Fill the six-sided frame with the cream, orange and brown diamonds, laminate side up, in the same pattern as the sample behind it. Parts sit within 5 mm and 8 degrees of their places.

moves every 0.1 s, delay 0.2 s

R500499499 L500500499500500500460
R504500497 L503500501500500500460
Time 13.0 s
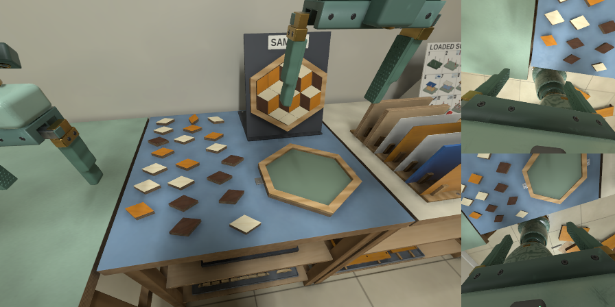C543 R535525306500600499600500507110e599493282 L439547290501600501600499507110e378506253

R509500495 L508501505500500500460
R518501492 L515502510
R526503488 L521504514
R534506484 L528505519
R539509480 L534507523
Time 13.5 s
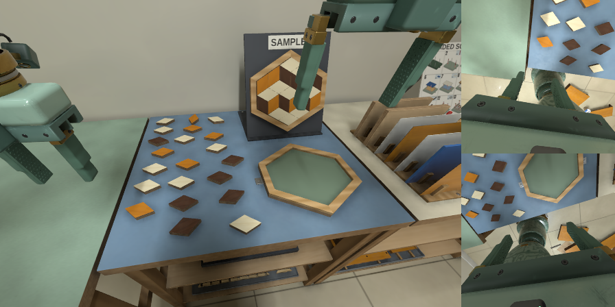C543 R543526303500600499600500507110e606494278 L445548294501600500600499507055e382505259

R538513481 L537508526
R532516485 L537507526501500500500
R522515489 L537507526
R513512493 L537508526
R506507496 L537508526501500500500
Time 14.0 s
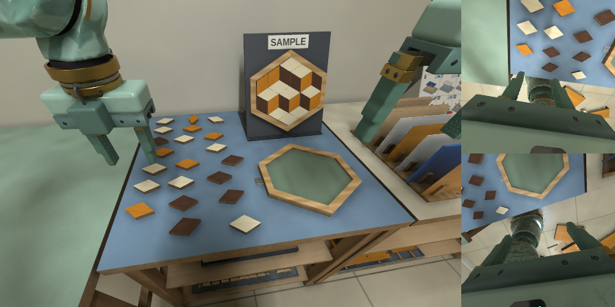C543 R560533295500600499600500507110e622503267 L464552308500600500600500507055e399502276

R502503498 L537507526
L535506524
L529505520
L521504515
L514503511
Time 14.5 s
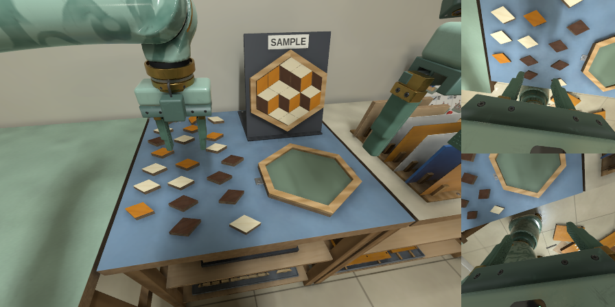C543 R562536294500600499600500507110e624505266 L483556321500600500600500507055e419504288

L508501506
L503500502500500500500
hold
L500499499
hold
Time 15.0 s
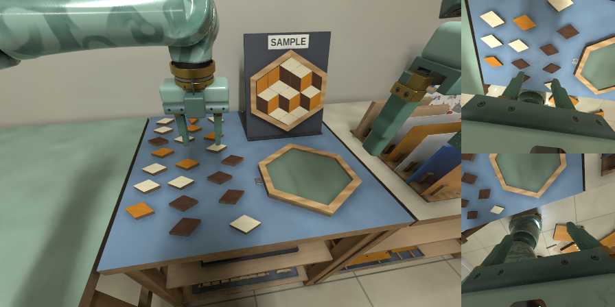C543 R562535294500600499600500507110e624505266 L488557324500600500600500507055e424505290

hold
hold
L499499499
hold
L500499499
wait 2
B500499500
B500492498
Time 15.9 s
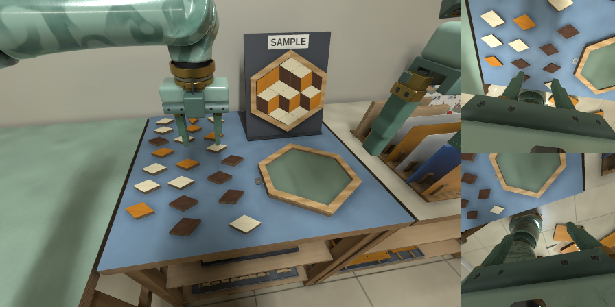C543 R562535294500600499600500507110e624505266 L488557324500600500600500507055e424505289

B501479495
B502466492
B502457490
B501451488
B501449488
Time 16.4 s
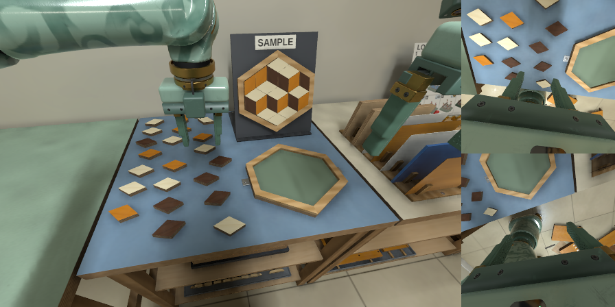C543 R562535294500600499600500507110e624505266 L488557324500600500600500507055e424505289

R500499499 B502452489
B502459491
B501470493
B501483496
hold
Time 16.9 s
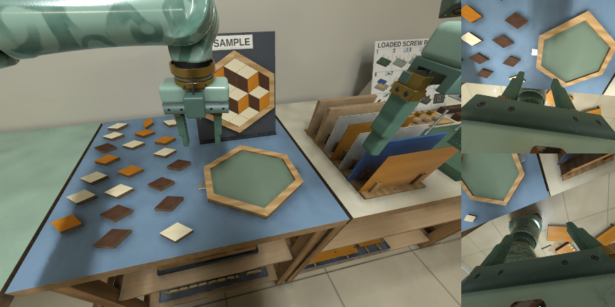C543 R562536294500600499600500507110e623505266 L487557324500600500600500507055e423505289

hold
hold
hold
hold
hold
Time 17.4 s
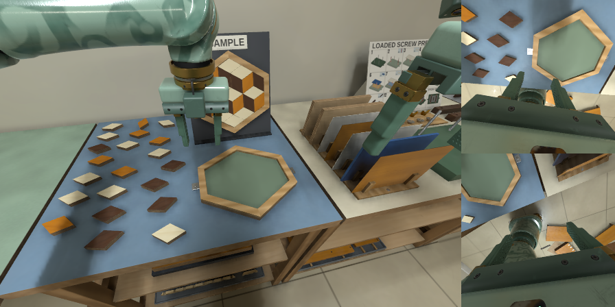C543 R562535294500600499600500507110e624505266 L488557324500600500600500507055e424505289

hold
L496502498500498500500
L492506496500495500500
L486511495500492500500
L480514494500489500500
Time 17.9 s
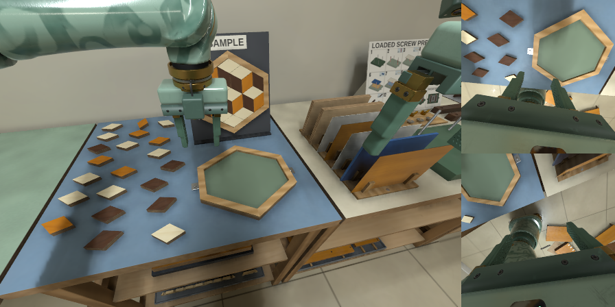C543 R562535294500600499600500507110e624505266 L486558323500600500599500510055e422505289

L475517492500486500500
L472520490500484500500
L470521489500483500500
L470520490500482500500
L470519490500482500500
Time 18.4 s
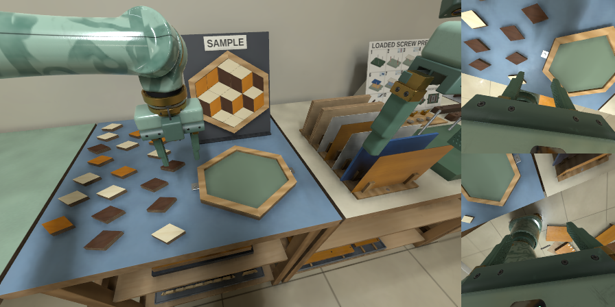C543 R562535294500600499600500507110e624505266 L472568319500600500593500537055e408508285

L470518489500483500500
L470517489500483500500
L469516490500483501500
L470515490500483501500
L470514490500483500500
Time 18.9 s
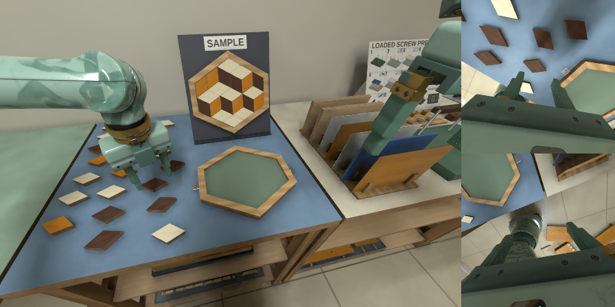C543 R562535294500600499600500507110e624505266 L456579314500600500576500565055e394511277

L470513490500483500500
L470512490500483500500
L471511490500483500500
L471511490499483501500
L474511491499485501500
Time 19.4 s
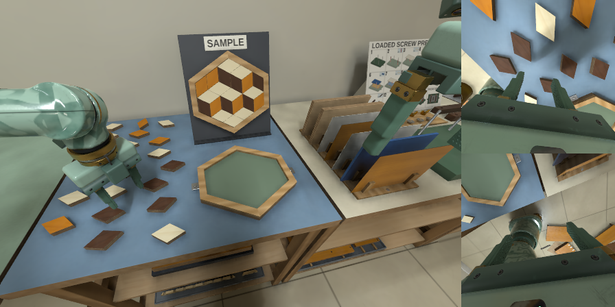C543 R562535294500600499600500507110e624505266 L439586309501600500550499586055e382516266

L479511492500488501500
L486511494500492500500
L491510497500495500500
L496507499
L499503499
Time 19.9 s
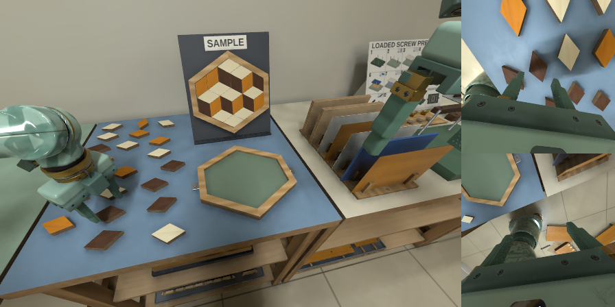C543 R562535294500600499600500507110e624505266 L429592306500600500532500595055e376520259

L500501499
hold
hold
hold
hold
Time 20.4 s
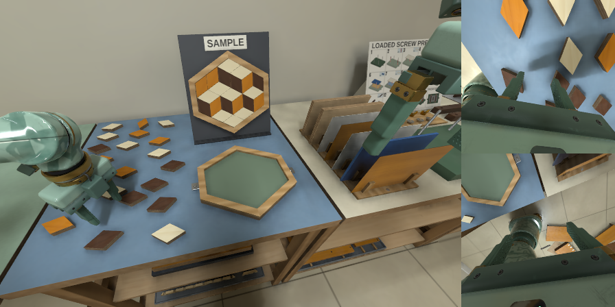C543 R562535294500600499600500507110e624505266 L429593305500600500532500595055e376520259

L503496504
L507494510
L512495519500501500500
L516498525500502500500
L514501522501502500500
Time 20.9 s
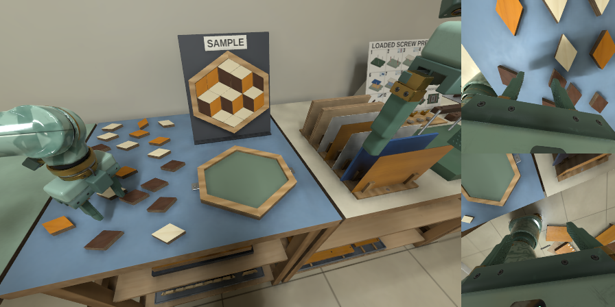C543 R562535294500600499600500507110e624505266 L432592310500600499532500595055e379519264

L509504514
L504503506501501500500
L502502502
hold
hold
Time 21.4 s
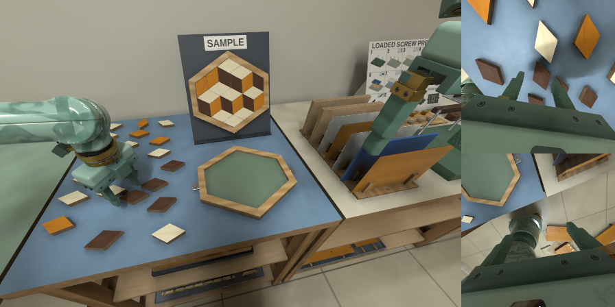C543 R562535294500600499600500507110e624505266 L436593317500600500535500594055e384519270

hold
hold
hold
L500500499500500500490
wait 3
L501501501500499500500
